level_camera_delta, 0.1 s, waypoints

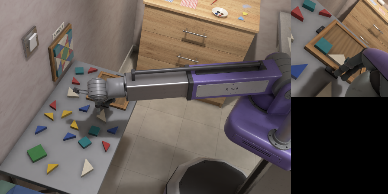R -67 1007 861, -3 100 -6, 26 7 96, 51, tips 15 15 122, 24 80 123, 7 81 123, -8 32 78, -18 32 70. Base. Camera 1071, 9 73 68, 99 -12 0

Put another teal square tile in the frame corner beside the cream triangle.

R482513415498499499501t500500500i500500500m500500500r500500499l500500500 B500500500
